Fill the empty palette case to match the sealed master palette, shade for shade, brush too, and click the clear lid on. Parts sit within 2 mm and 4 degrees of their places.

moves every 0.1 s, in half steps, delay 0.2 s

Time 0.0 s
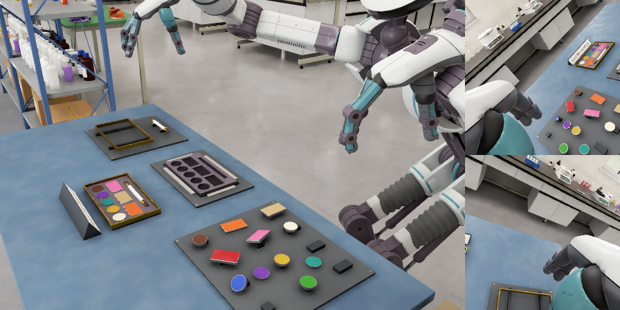C527 R446567547500600500401500484119t521486652i530630654m506630655e512563647 L561569404499600501599500516119t521514652i530370654m506370654e670590386

hold
Li499500500m500502500
Li497500500m500524498
Li494500500m500554482
Li493500499m502566454
Lm503547449
Lm502519464
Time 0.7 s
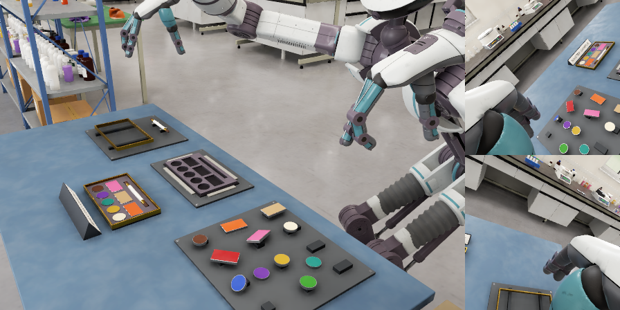C527 R446567547500600500401500484119t521486652i530630654m506630655e512563647 L561569404499600501599500516094t521514652i524372653m506426634e670590386

Lm501505486
Lm500502492
Lm500500494
Ri499500500m500498500
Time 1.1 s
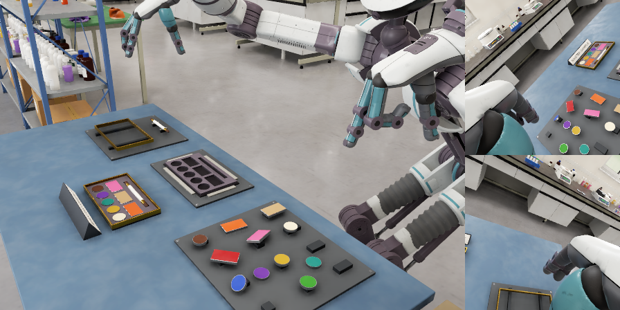C527 R446567547500600500401500484119t521486652i530630654m506630655e512563646 L561569404499600501599500516083t521514652i522374654m508446597e670590386

Ri497500500m500476498
Ri494500500m501446482
Ri493500499m502434454
Rm502453449
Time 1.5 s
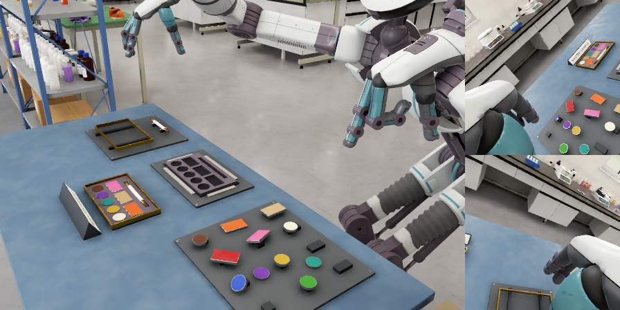C527 R446567547500600500401500484109t521486652i527630653m506601650e512563646 L561569404499600501599500516084t521514652i522374654m508445593e670590386

Rm502480464
hold
Rm500499492
Ri499499500m500500494 Li500501500
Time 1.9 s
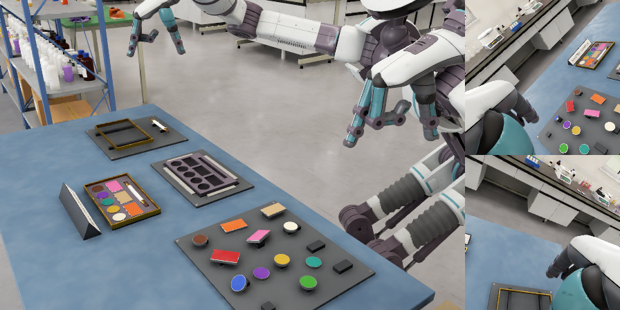C527 R446567547500600500401500484083t521486652i522626654m508554598e512563646 L561569404499600501599500516084t521514652i522374654m508445593e670590386

R497508512500498500500t500503501i499496500m500500496 L491504505500492500500t500497501i500504501
R490520529500492500500t500507501i500494500 L479512512500480500500t500493501i499506500
R482542547500488500500t500510501i500494499 L465524521500470500500t500490501i499506499
R476562557499486502500t500511501i500493499 L455534529497464501500t500489500i500505498
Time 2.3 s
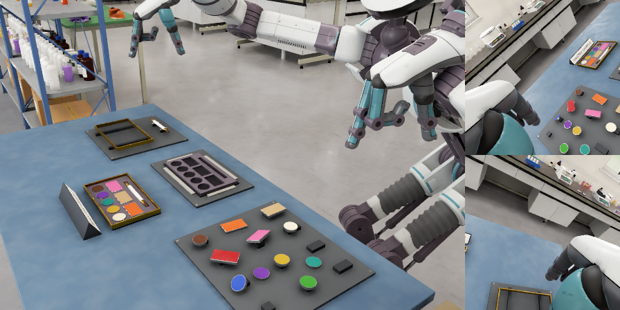C527 R445569549500600500402500482077t522490653i521619656m508554593e513565649 L560570404499600501597500522076t522511653i522383656m508445593e669589386

R476576559499486502500t500510500i500492499 L450540529497462501500t500490500
R478580558498486499500t500510500i500491500e527548564 L451544527499462502500t500490500i500504499
R481580553498486499500t500511500i500490496 L454546526499462502500t500490500i500507500
R481580553500486500500t500509498i501490490 L455548525499462502500t500490499i500510496
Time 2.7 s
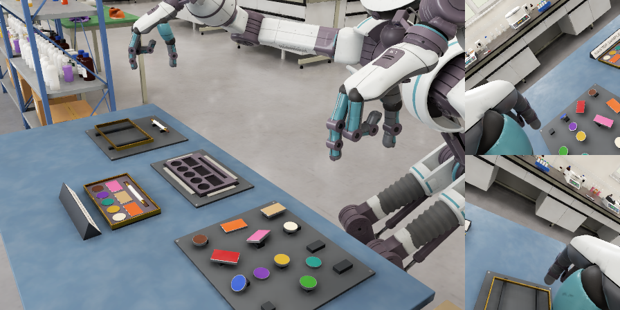C527 R440583561499600500404499472057t522503653i521608655m508554593e517575661 L550578410499600500588500547060t522497653i522389654m508445593e664585385

R479582552499486502500t500510492i502490485 L454548526500462500500t501490493i501511490
R478584554499486502500t502510486i503491485 L454548526498462499500t502489485i502510486
R480578550497486501500t502510482i502492491e531540546 L454548526497460501500t502490482i502508485
R483570548498486499500t502507487i502491496e526530537 L456548525497460501500t501493487i502508491
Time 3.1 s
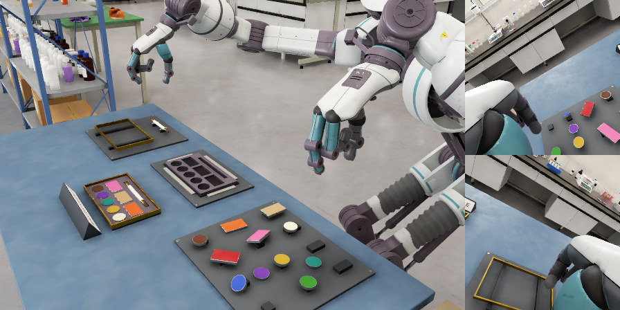C527 R436599572498600500407499462036t523518646i524593639m508554593e523585671 L541588415500600500572500569037t523482646i523404644m508445593e655578384

R486554542500486500500t500508493i501490499 L456550525499462502500t500493494i501509496
R489540532500488500500t500509498i501489500 L456550525499462502500i501503499
R490524520t500509500i501495500 L455550525500462500500t500498500i500503500
R496510509i500495500 L455550525498462499500i500502500e412468508
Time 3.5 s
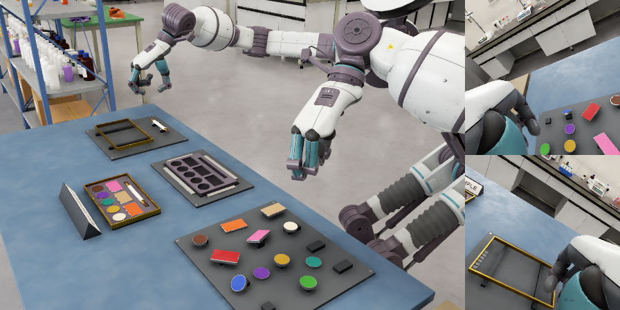C527 R433612581499600499412499453017t524530633i526580635m508554593e527590677 L531600421499600500547501588023t524472633i525413635m508445593e641570383

Rt500507500i500497500 L455550525498462499500t500498500e408476511
Rt500503500i500499500 L456550525498462499500t500495500e408474515
Rt500503498i501493497m500500498 L456550527500462500500t501495498i501505498m500500499e409462522
Rt500498500i500499500m500501500 L456550527499462502500t500499500i500501500m500501500e416450526
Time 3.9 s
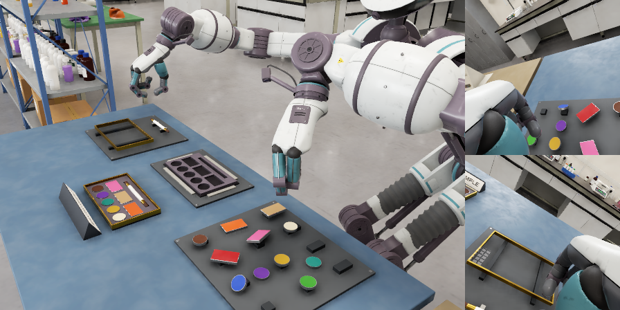C527 R433613581499600499412499453008t524537633i526577635m508554593e528591678 L523609426500600499525501597020t524470634i525415635m508445593e622564386

R499500502t500501501m500500501 L456548527499462502500i500501500e414442534
Rt500503501 L456548527498462499500t500500501i500498501m500500501e412440539
Rt500502500i500500501 L454548526498462499500e411440546
Rt501508496i502492496m500500498 L454548526500462500500i500499500e409442554
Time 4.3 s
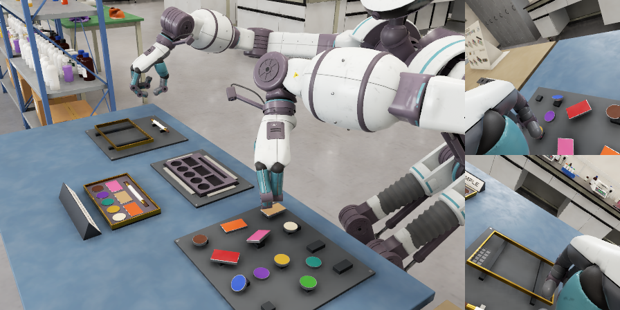C527 R433613581499600499412499453007t524538634i526576635m508554593e528591678 L514619431500600499497501600017t524469633i526417635m508446593e605553392

Rt500502500i500501500m500501500 L456544525500462500500e415446556
Ri500502501 L459540525500462500500e419458556
Ri499504502m500500501 L466532519500466500500e432476547
L472522515500472500500
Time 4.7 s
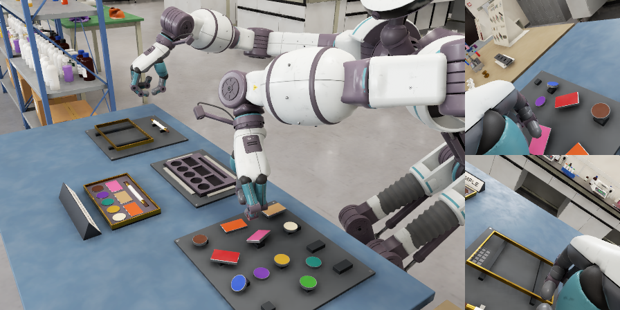C527 R433613581499600499412499453003t525542633i527575635m508555593e528591678 L505629436501600498470502595017t524468634i526416635m508446593e587543403

L485512508500482500500
L494504504
hold
hold
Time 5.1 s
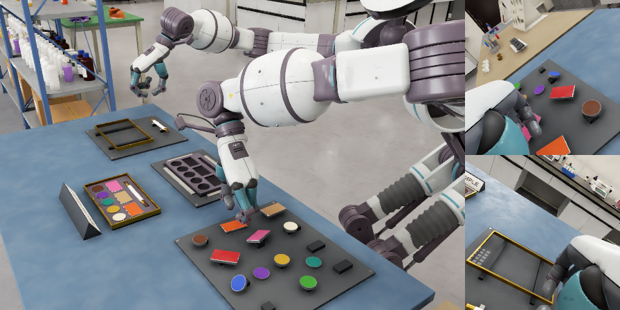C527 R433613581499600499412499453004t524541633i527575635m508554593e528591678 L501632438501600498456502590017t524468634i526416635m508446593e579542408

L501502498
L500514496
L499526493500498500500
L498530495
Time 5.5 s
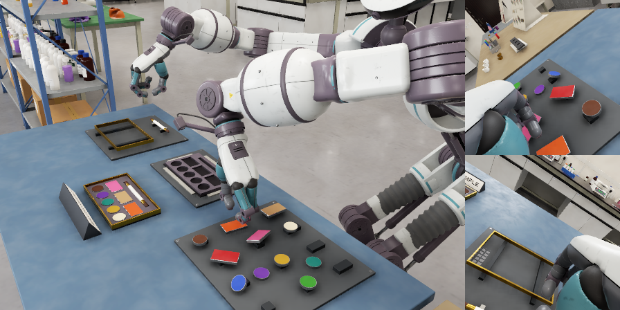C527 R433613581499600499412499453004t524541633i527575635m508554593e528591678 L501633438501600498457502590017t524468634i526416635m508446593e579542408

L499526497
L500516500
L500508500
L500504500
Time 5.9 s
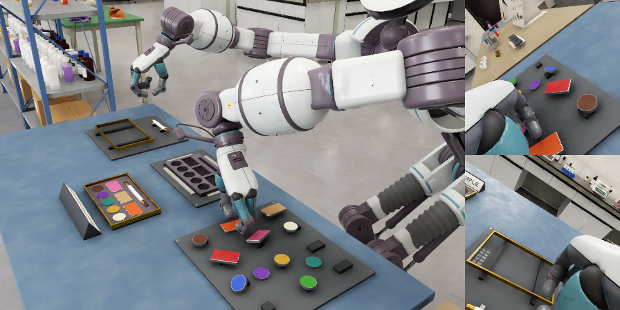C527 R433613581499600499412499453004t524541633i527575635m508554593e528591678 L501638437501600498456502590017t524468634i526416635m508446593e578544408

hold
hold
hold
Lt500496500i500503500
Lt500495500i501505500
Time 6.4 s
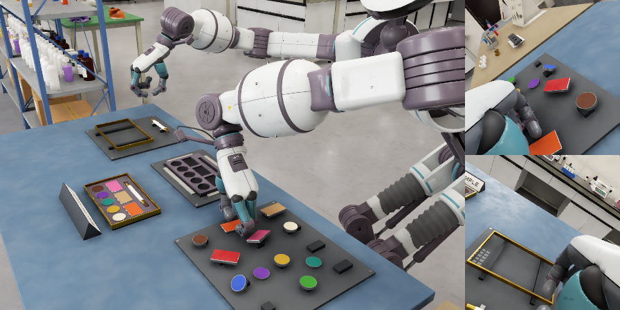C527 R433613581499600499412499453004t524541633i527575635m508554593e528591678 L501638437501600498456502590017t524468634i526416635m508446593e578544408

hold
Li501505500
Lt500500499i500502499m500500499
Lt501495497i501507497m500500496
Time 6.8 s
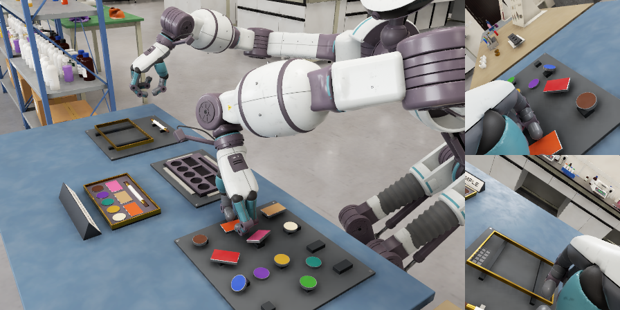C527 R433613581499600499412499453004t524541633i527575635m508554593e528591678 L501638437501600498456502590011t524464634i526420636m508446593e578544408

Lt501489494i501511494
Lt501487494i502512494m500500496
Lt501485494i502514494m500500496
Lm500500496
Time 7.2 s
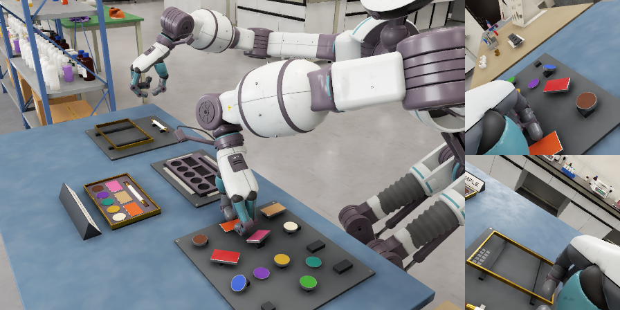C527 R433613581499600499412499453004t524541633i527575635m508554593e528591678 L501638437501600498456502590012t525465633i526421635m508446589e578544408

Lm500500496
Lm500500496
hold
L500496500m501500496
